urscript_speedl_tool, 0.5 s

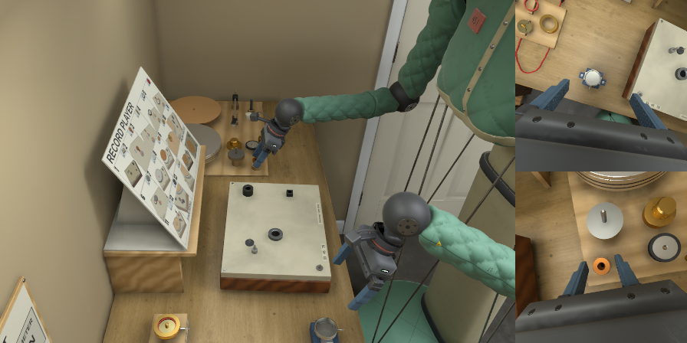R 32 922 1240, -45 89 -2, -5 0 100, 48. L 220 781 620, -41 91 -6, -14 0 99, 110. Base. Camera 1790, 2 62 79, 100 -4 0

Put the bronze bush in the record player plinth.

speedl(in_tool([0.000, -0.001, 0.002, 0.00, 0.00, 0.00]), a=5) # right
rq_move(255) # right
speedl(in_tool([0.000, 0.000, 0.000, 0.00, 0.00, 0.00]), a=5) # left
rq_move(0) # left
set_base([0.000, 0.000, 0.000])
